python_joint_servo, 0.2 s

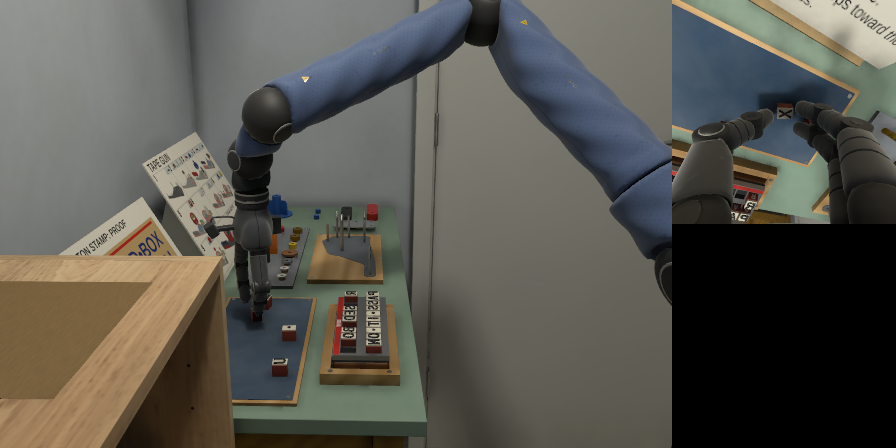R joints -18 135 -1 99 -59 35 -151, 652 -690 53, 0 -6 -100, -4 -100 6, 27, tips 0 -25 176, 15 24 178, -15 24 178. Torso joints 382. Base. Camera 875 383 523, -32 -90 -29, -94 34 -1
arm.servo_j([-0.313, 2.359, -0.024, 1.728, -1.031, 0.604, -2.641])
arm.gripper.move(0.027)
arm.move_thumb(0.000, -0.025, 0.176)
arm.move_index(0.015, 0.024, 0.178)
arm.move_middle(-0.015, 0.024, 0.178)
torso.move(0.382)
base.move(0.000, 0.000, 0.000)

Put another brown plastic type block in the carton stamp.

arm.servo_j([-0.323, 2.350, -0.024, 1.735, -1.020, 0.588, -2.635])
